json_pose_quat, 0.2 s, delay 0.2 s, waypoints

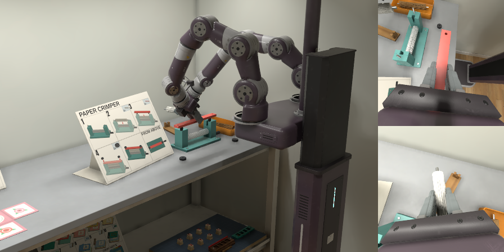R 667 -38 130, 62 17 -76, 41 -90 14, 26. L 379 135 180, -1 -66 -75, -100 1 0, 25. Base. Camera -997 1594 777, 67 -68 -30, -72 -70 0
{"right": {"position": [0.667, -0.038, 0.130], "rotation": [0.009, -0.913, -0.221, -0.344], "gripper": 0.026}, "left": {"position": [0.379, 0.135, 0.180], "rotation": [0.250, 0.658, -0.666, 0.247], "gripper": 0.025}, "base": [0.000, 0.000, 0.000]}

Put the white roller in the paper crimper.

{"right": {"position": [0.629, -0.026, 0.145], "rotation": [0.065, -0.872, -0.356, -0.331], "gripper": 0.017}, "left": {"position": [0.378, 0.135, 0.180], "gripper": 0.000}}
